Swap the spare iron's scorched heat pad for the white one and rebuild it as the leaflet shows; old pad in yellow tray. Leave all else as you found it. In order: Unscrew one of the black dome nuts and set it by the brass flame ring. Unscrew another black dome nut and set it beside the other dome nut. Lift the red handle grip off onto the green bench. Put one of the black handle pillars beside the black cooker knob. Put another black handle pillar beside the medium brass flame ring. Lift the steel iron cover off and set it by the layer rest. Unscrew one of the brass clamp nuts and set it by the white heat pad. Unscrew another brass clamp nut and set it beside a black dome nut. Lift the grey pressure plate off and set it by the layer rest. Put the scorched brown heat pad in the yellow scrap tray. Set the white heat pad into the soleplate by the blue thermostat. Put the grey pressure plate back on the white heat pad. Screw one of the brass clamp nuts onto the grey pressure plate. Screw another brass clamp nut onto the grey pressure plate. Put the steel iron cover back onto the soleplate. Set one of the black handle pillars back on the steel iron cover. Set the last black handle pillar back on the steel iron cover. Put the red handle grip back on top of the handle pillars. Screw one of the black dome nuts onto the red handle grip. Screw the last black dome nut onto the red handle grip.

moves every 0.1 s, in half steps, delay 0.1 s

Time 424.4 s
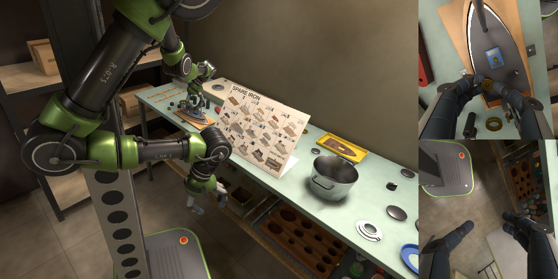C536 R509656378529595511589469534050t500466646i512532647m488532647e431577347 L487680579501600501405501469014t500516644i512486646m488485646e470593510

L500498498500446500500t500502500i500498500m500498500
L500500498500426500500
L500498498500422500500i500501500m500501499
L500498498500446500500t500496499i500503499m500504499
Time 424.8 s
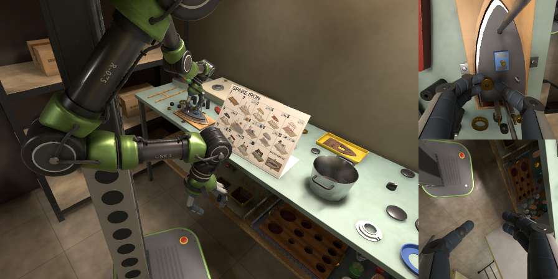C536 R509656378529595511589469534050t500466646i512532647m488532647e431577347 L487680579500600501423501436017t500518644i512484646m488483646e471591515

Lt500493498i500506498m500506498
L498498498t500495499i500504499m500505499
L498498498500504498500t500495499i500505499m500505499
L498498498500528498500t500494498i500506498m500506498
